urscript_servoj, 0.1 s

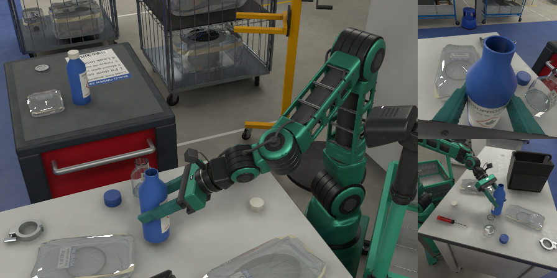R joints -45 -1 26 122 43 14 25, 658 347 1108, 79 24 -57, 29 -96 0, 63. Camera 170 1099 1951, 32 -74 -59, -92 -39 0
servoj([-0.7792, -0.0218, 0.4490, 2.1216, 0.7478, 0.2386, 0.4344])
rq_move(129)

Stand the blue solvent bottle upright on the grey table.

servoj([-0.7820, -0.0079, 0.4523, 2.1492, 0.7484, 0.2127, 0.4632])
rq_move(148)
